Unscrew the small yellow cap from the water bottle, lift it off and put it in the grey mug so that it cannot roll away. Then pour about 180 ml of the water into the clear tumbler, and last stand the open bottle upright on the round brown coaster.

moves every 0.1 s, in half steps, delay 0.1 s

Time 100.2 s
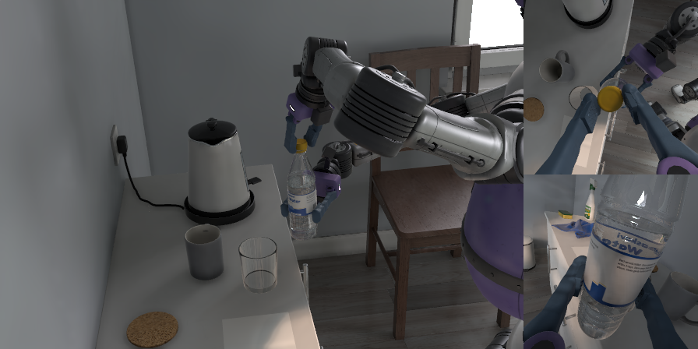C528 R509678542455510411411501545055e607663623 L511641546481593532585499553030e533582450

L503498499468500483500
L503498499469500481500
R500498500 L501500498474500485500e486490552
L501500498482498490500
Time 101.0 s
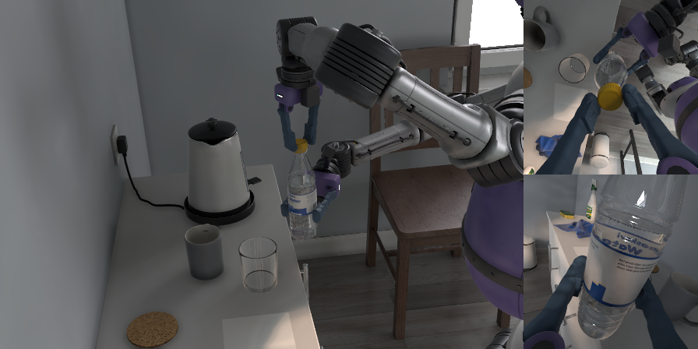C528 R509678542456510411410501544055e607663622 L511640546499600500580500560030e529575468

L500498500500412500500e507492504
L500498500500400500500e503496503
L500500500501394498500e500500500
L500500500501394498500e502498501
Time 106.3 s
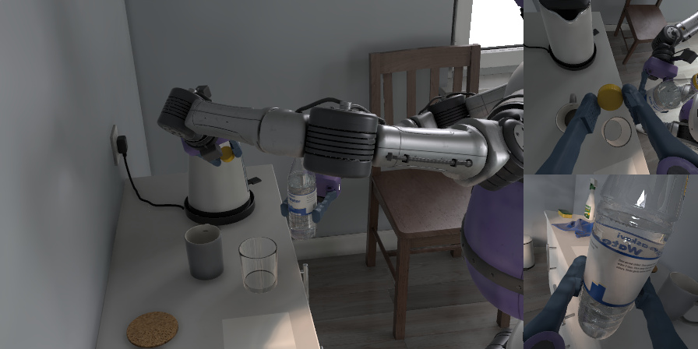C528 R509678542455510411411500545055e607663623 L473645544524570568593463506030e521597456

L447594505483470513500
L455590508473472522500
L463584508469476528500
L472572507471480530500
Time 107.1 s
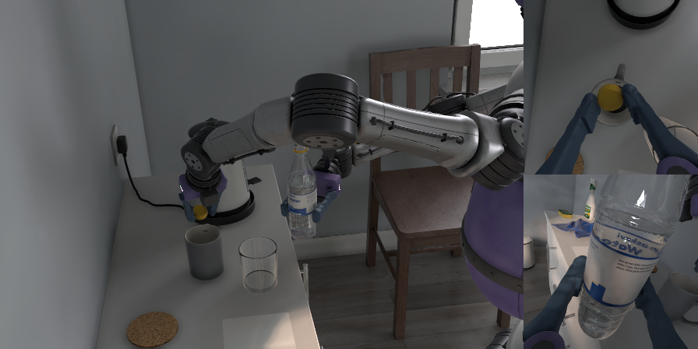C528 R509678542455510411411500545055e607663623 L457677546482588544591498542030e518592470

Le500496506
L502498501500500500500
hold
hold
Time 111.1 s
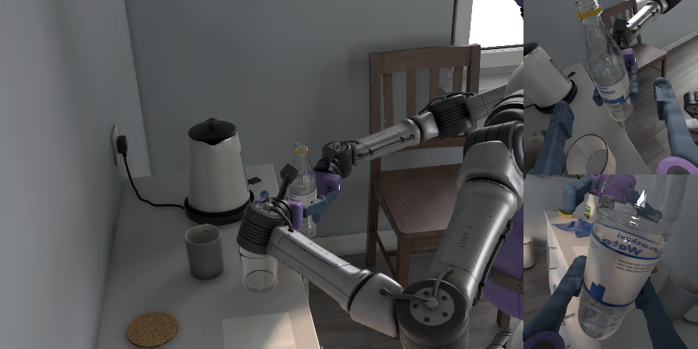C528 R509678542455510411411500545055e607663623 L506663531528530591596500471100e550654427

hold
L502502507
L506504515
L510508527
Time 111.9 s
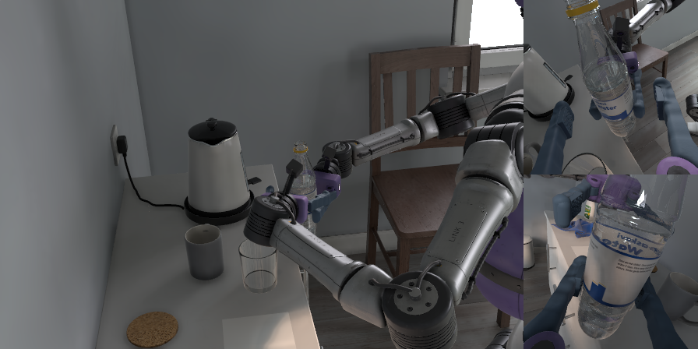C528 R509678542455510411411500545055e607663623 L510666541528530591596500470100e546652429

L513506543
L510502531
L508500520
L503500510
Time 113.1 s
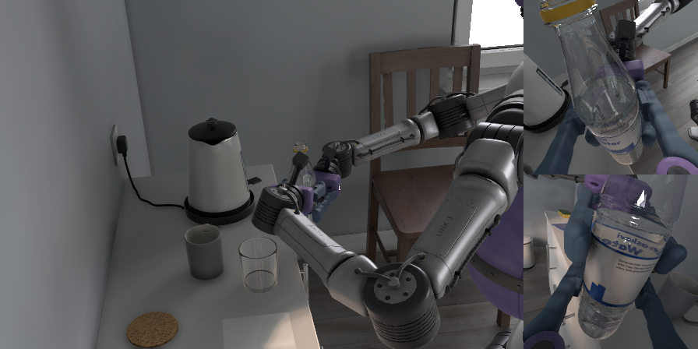C528 R509678542455510411411500545055e607663623 L512667550528530591596500470056e540651432

hold
hold
hold
hold
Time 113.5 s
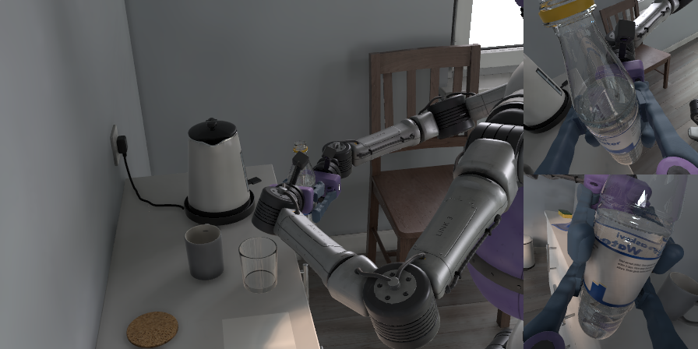C528 R509678542455510411411500545055e607663623 L512667550528530591596500471054e540651432

R500498500500500500540
R500498500500500500540
R500498500500500500540
R502498501500500500540
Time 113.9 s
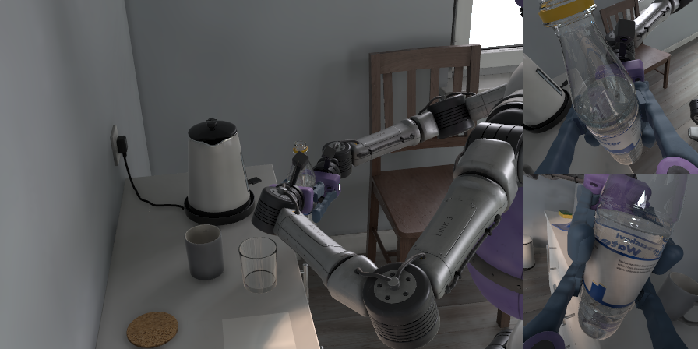C528 R509678542455510411411500545063e607663623 L512667550528530591596500471054e540651432

R502502501500500500526
hold
R502502505
R507500515
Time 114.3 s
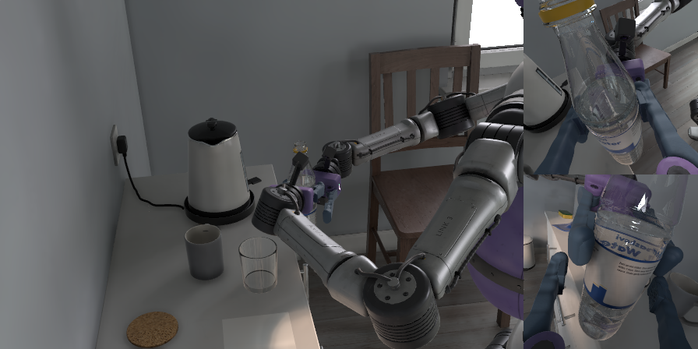C528 R509678542455509411411500545100e607663623 L512667550528530591596500471055e540651433

R512500532e513496530 L501498498500498500500
R518500551 L498498493500494500500
R523500567 L498502489500490500500
R523502580 L497506484500486500500
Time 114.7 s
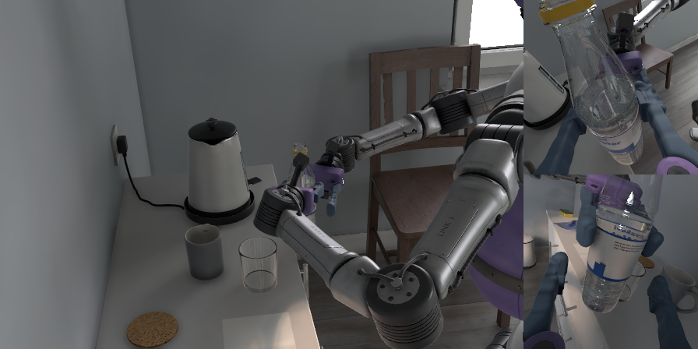C528 R512678551455510411411500545100e610663629 L512667549525530592596500474055e541651431

R521502581 L496512480501480498500
R515502573 L496516475501476496500
R508502558 L497522472500474494500
R503502539 L502526471500474487500
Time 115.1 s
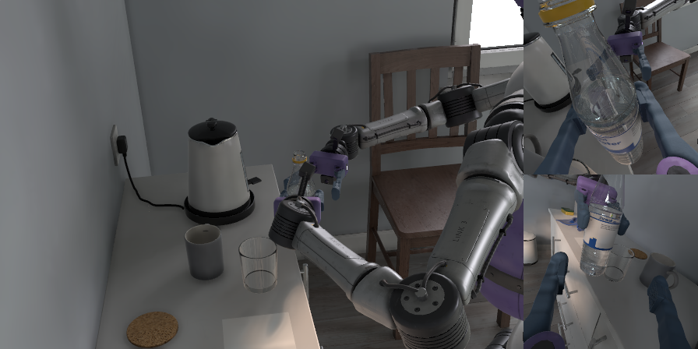C528 R516678568455510411411500545100e617663639 L511670544511529595599498490055e549651426

R501502522 L504528476500476481500
R501500509 L507526481501480477500
L509522486502486471500
L511516491504490465500
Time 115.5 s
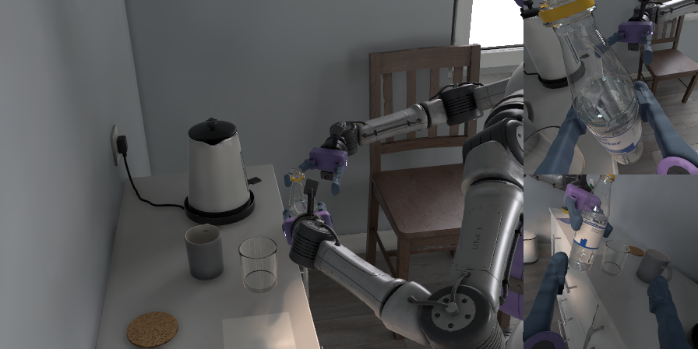C528 R516679572455510411411500545100e618663641 L512677539499528596598483506055e559654422

L512514496504494463500e511510499
L511510499504498463500
L510506501505500466500
L508506501505500468500
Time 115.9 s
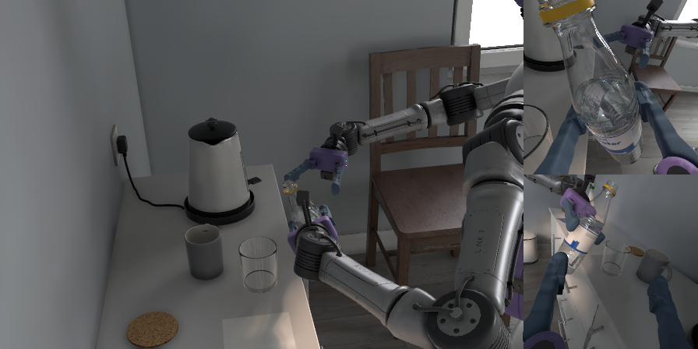C528 R516679572455510411411500545100e618663641 L515679539502525597589456509055e561655421

L508504501503500472500
L506502500503500478500
L504504499503500484500
L502502501502500488500
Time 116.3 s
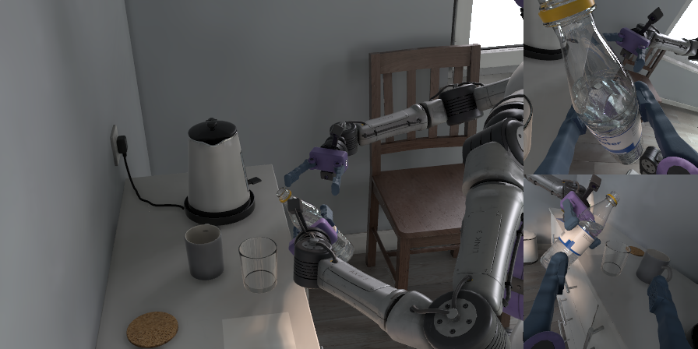C528 R516679572455510411411500545100e618663641 L516681539507521598579439507055e560656422

L502500501501500492500
hold
hold
hold
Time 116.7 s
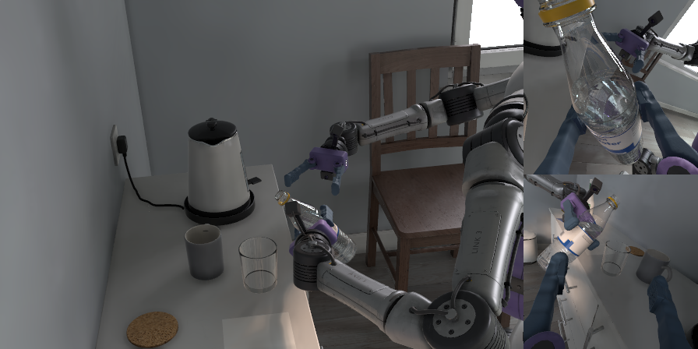C528 R516679572455510411411500545100e618663641 L516681539508520598576436507055e560657422

L500506500503500486500
L502512501505500474500
L500512500505500468500
L501514498505500468500
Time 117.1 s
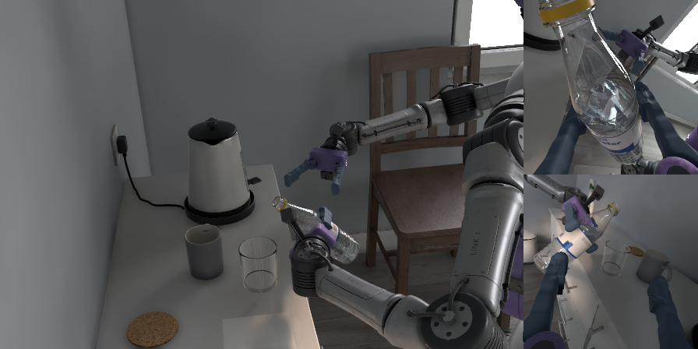C528 R516679572455510411411500545100e618663641 L517683539510516598567426505055e560658423

L500516500505500468500
L498518499505500468500
L502518501505500468500
L506516500505500468500
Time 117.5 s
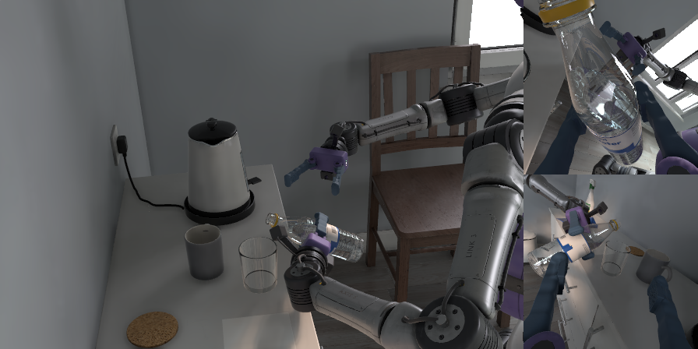C528 R516679572455510411411500545100e618663641 L516687539513509599547412502055e559661425

L508502501505500468500
L506490502504500470500e502504501
L504484501503500473500e503500499
L504484501503500478500
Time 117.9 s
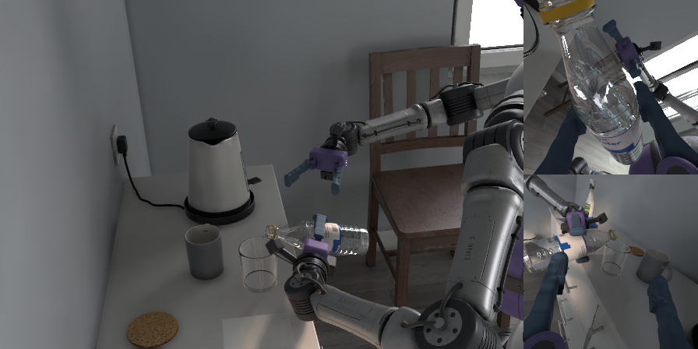C528 R516679572455510411411500545100e618663641 L518687539515503599525403499055e559663426

L503488499503500484500
L500492500501500490500
L500492500501500492500
L502494501501500492500
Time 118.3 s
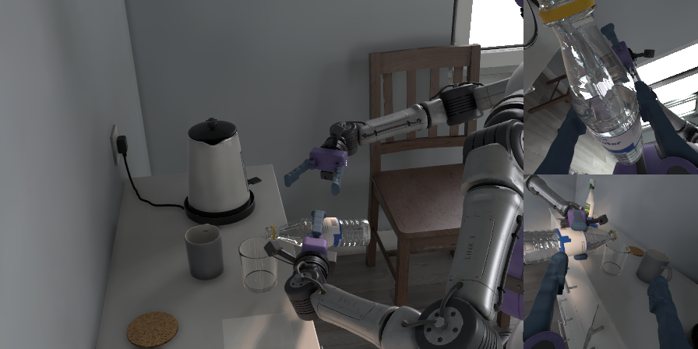C528 R516679572455510411411500545100e618663641 L518685539515499599515401497055e559662426

L500494500500500494500
L500496500501500496500
L500496500501500496500
hold
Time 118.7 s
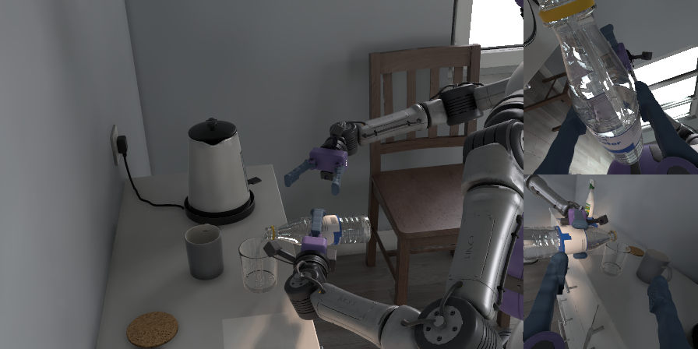C528 R516679572455510411411500545100e618663641 L518684539515498599511401496055e559662425

hold
L500498500501500498500
L500496500
L500496500501500498500
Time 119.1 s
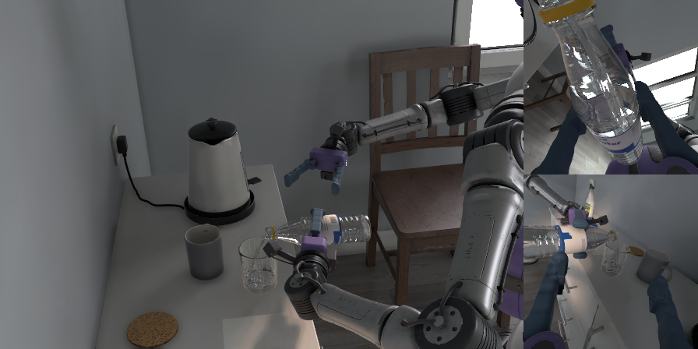C528 R516679572455510411411500545100e618663641 L518684539515498599509401496055e559662425

hold
L502498501501500498500
hold
L500496500499500497500
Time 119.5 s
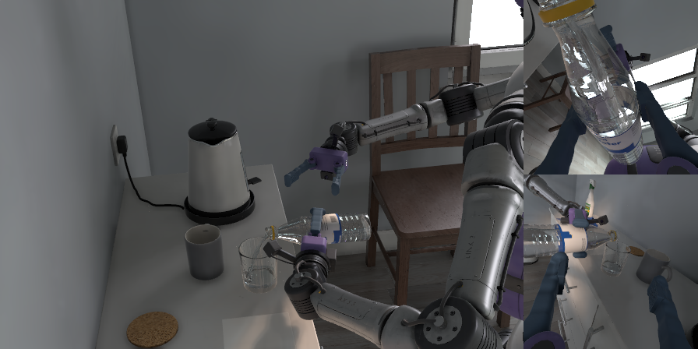C528 R516679572455510411411500545100e618663641 L518683539515497599509400496055e559662425

hold
L500498500501500498500
L500498500
L500496500501500498500
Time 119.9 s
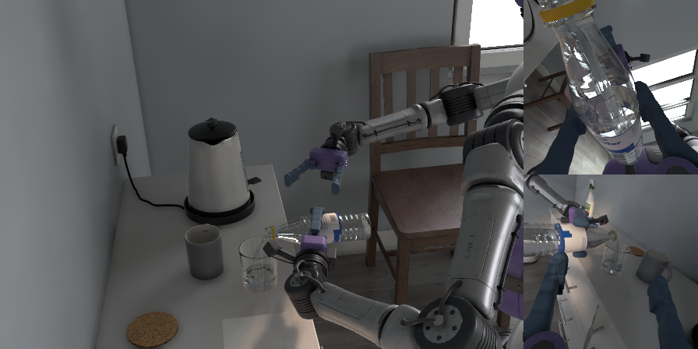C528 R516679572455510411411500545100e618663641 L518683539515497599507400496055e559661425

hold
L500498500501500498500
L500498500501500496500
hold
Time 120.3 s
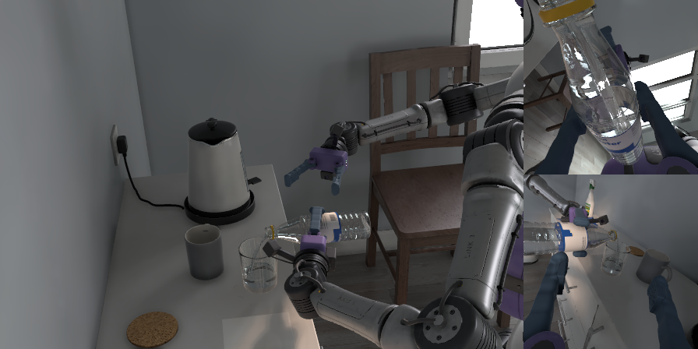C528 R516679572455510411411500545100e618663641 L518683539515496599506400496055e559661425

L500498500
hold
L500496500499500497500
hold
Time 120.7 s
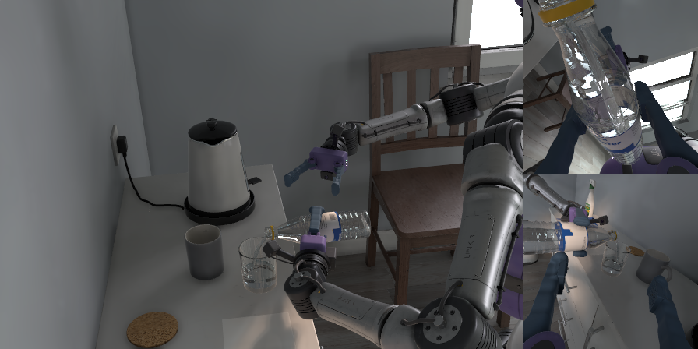C528 R516679572455510411411500545100e618663641 L518682539515496599505400495055e559661425

L502498501501500498500
L502498501e494492498
L500498500501500498500e491486497
L500498500e491486497
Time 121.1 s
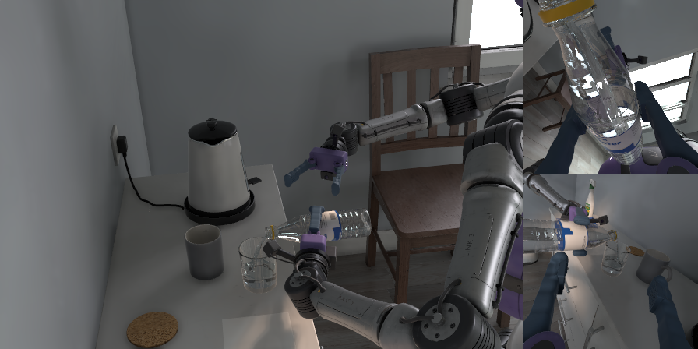C528 R516679572455510411411500545100e618663641 L518682539514496599504400495055e558660425

L500498500501500498500
L500496500
L500496500501500498500
hold
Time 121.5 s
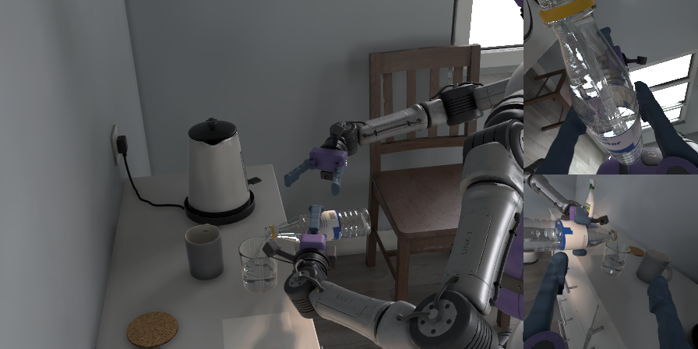C528 R516679572455510411411500545100e618663641 L518682539514496599503400495055e557658425

L500498500501500498500
hold
L500498500501500498500
L500496500
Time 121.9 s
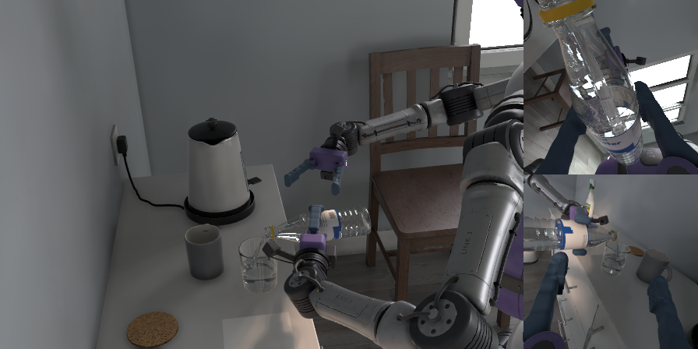C528 R516679572455510411411500545100e618663641 L518682539514495599502400495055e557658425

L500496500499500497500
hold
L500498500501500498500
hold
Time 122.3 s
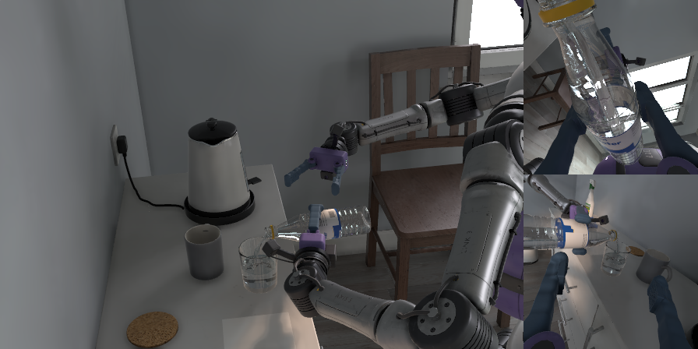C528 R516679572455510411411500545100e618663641 L518681539514495599500400495055e557658425

L500498500501500498500
hold
L500498500
L500498500501500498500
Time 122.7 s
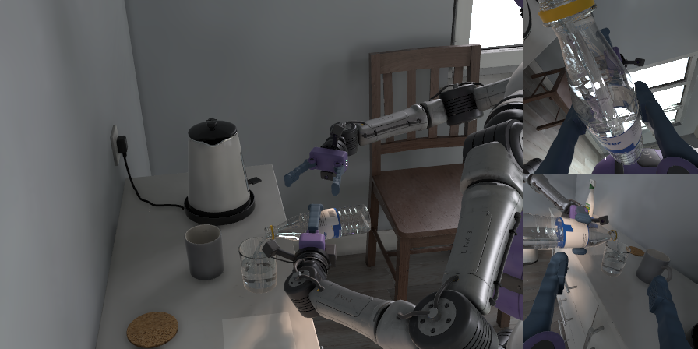C528 R516679572455510411411500545100e618663641 L518681539514495599499400495055e557658425

hold
L500498500501500498500
L500496500
L500498500
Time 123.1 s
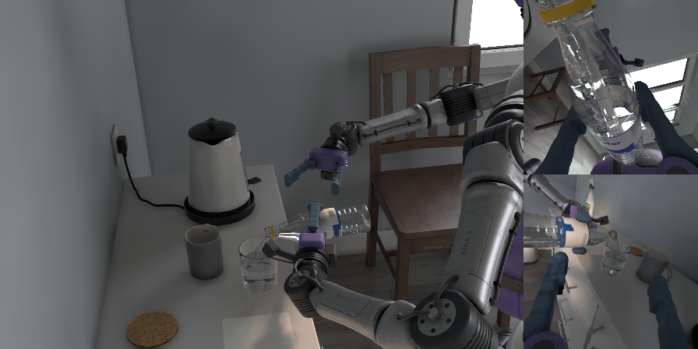C528 R516679572455510411411500545100e618663641 L518681539514494599498400494055e557658425

L502506501498500506500
L502514501497500514500
L500520500497500522500
L500522500497500528500
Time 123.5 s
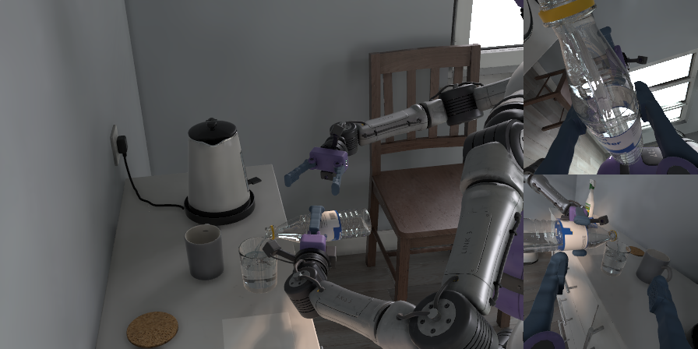C528 R516679572455510411411500545100e618663641 L518683539515496599506400496055e557658425

L500522500495500528500
L498520499495500528500
L496518499495500528500
L494512498495500528500
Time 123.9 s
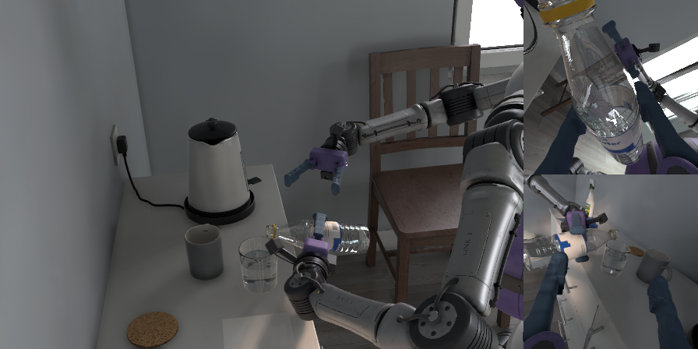C528 R516679572455510411411500545100e618663641 L518687539515503599528404499055e557660425

L492498499497500528500
L494488500497500527500
L496488499497500516500
hold
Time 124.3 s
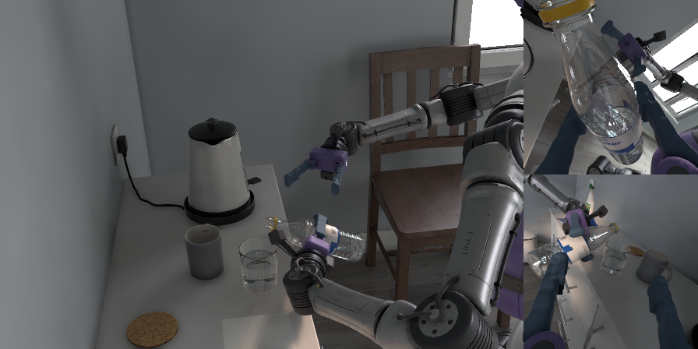C528 R516679572455510411411500545100e618663641 L516687539513509599547412502055e557659425

hold
hold
L500500500
hold
